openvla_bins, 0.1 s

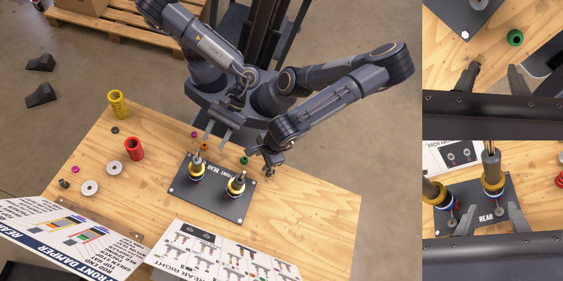R 8 1 837, -43 84 34, -84 -51 18, 48. L 180 71 927, -9 45 89, -30 -87 41, 48. Base. Camera 916, 8 -45 -89

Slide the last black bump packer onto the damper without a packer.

113 120 136 128 134 139 112 116 124 134 128 129 128 112 128 128 128
